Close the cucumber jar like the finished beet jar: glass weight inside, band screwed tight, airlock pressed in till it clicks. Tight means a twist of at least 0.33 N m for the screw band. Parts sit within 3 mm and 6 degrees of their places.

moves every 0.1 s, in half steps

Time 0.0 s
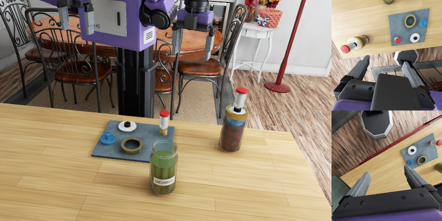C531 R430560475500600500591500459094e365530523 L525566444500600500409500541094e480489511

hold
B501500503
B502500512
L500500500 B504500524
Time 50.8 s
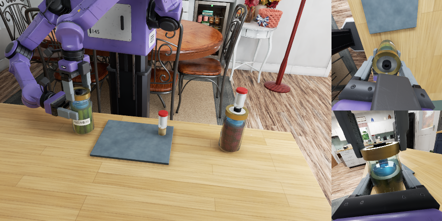C531 R437622446595505468468500405075e340604533 L433607447500600500454500411073e494503477

L502510501500632500500e545542454
L502510501500642500500e547546452
L502510501500646500500e547550452
L502510501502646501500e544554455
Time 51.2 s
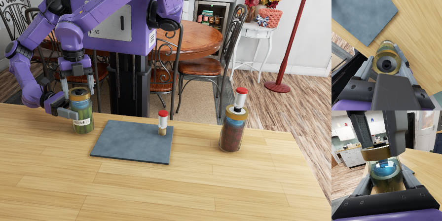C531 R436622446595505468468500405075e340604533 L433607447500600499408500461073e501509471

L503510500502646501500e543556457
L503510500502646501500e541558460
L503510500502646501500e537560462
L503510500500648500500e533560467
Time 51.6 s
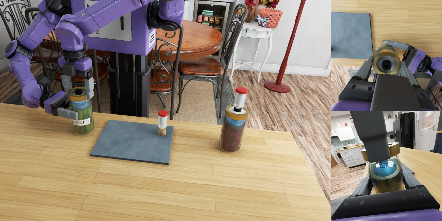C531 R436622446595505468468500405075e340604533 L433607447500600500406500535073e507516465

L503508500500648500500e531560470
L501508498500648500500e527560473
L501508498500648500500e523560475
L501506498500646500500e523558477
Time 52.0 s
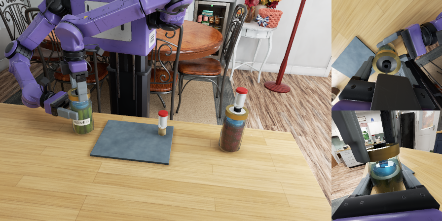C531 R436622446595505468468500405075e340604533 L433607447500600500456500590073e511524461

L501506498500648500500
L501506498500646500500e516558482
L500504500500648500500
L500504500500644500500e513556485
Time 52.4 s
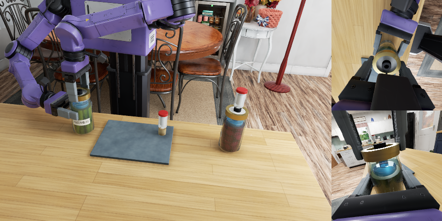C531 R437622446595505468468500405075e340604533 L433607447500600500529500596073e514532459

L500504500500624500500
L500504500500600500500
L500504500500564500500
L500502500500536500500
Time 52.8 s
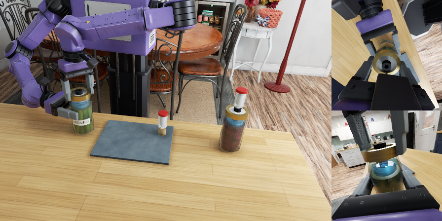C531 R437622446595505468468500405075e340604533 L433608447500600500576500565073e516538457

hold
hold
hold
hold
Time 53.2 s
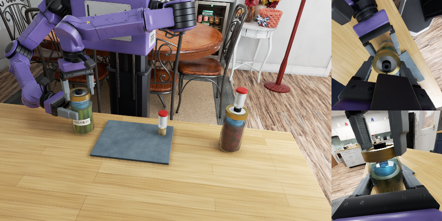C531 R437622446595505468468500405075e340604533 L433608447500600500580500560073e516538457

L500502500500502500510
hold
hold
L500500500500500500500
L500500500500494500500
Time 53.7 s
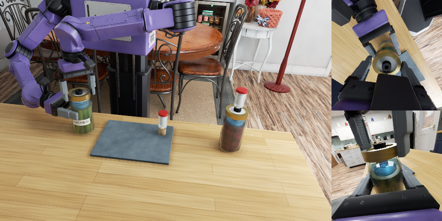C531 R437622446595505468468500405075e340604533 L433608447500600500581500559083e515539457

L500498500500464500500e496490502
L499498502500430500500
L500498503500396500500e493468507
L500498503500376500500
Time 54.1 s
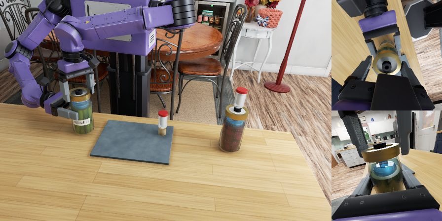C531 R437622446595505468468500405075e340604533 L433608447500600500562500578083e515536458

L500498503500364500500e486456512
L500498500500360500500
L500498500500358500500e481452516
L501498498500356500500
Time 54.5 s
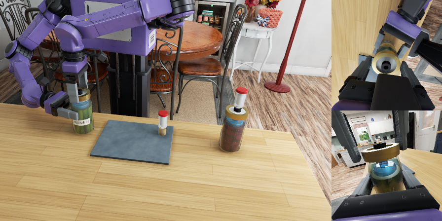C531 R437622446595505468468500405075e340604533 L433608447500600500496500600083e513529460

L500500500500356500500e479450519
L501500498500356500500
L502500501500358500500e475450524
L503500500500360500500
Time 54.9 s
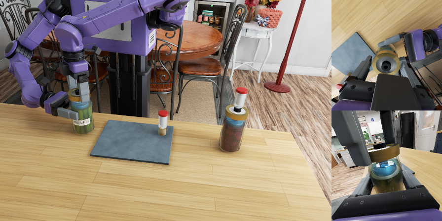C531 R437622446595505468468500405075e340604533 L433608447500600500436500577083e509521463

L502500501500380500500
L501500498500404500500e479466519
L500498500500438500500
hold
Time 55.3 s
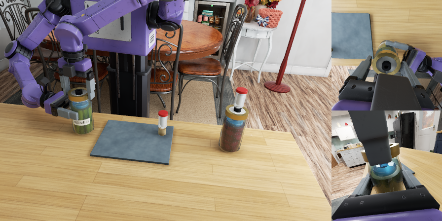C531 R437622446595505468468500405075e340604533 L433608447500600500402500522083e505515466

hold
L500500500500496500478
hold
L500500500
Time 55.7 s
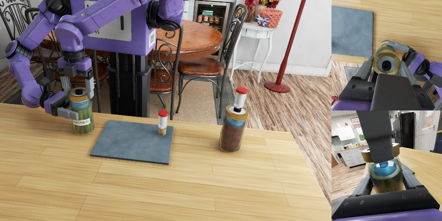C531 R437622446595505468468500405075e340604533 L433607447501600500401501516073e505514467

hold
L500500500500504500500
L500500500500530500500
L500502500500564500500e519526484
L500502500500600500500
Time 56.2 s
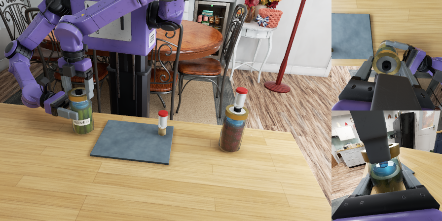C531 R436622446595505468468500405075e340604533 L433607447501600500406501533073e506515466

L500502500502626501500e530552472
L500502500502640501500
L500502500502648501500e527560473
L500502500502650501500
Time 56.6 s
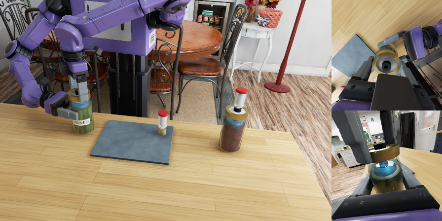C531 R436622446595505468468500405075e340604533 L433608447500600500450501586073e510523462

L500502500502652501500e525562476
L499502502502652501500
L499502502502652501500e518560481
L499502502502652501500
